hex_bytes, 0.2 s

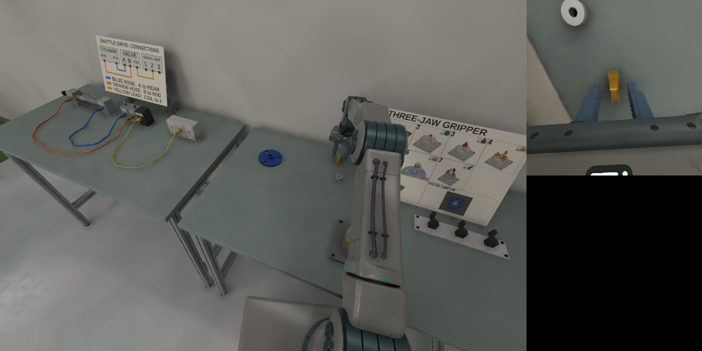R 319 637 711, 0 100 0, -85 1 53, 36. Base. Camera 674, 0 73 68, 100 0 0

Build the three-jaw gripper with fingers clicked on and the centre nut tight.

801808818802807816AC2800800800
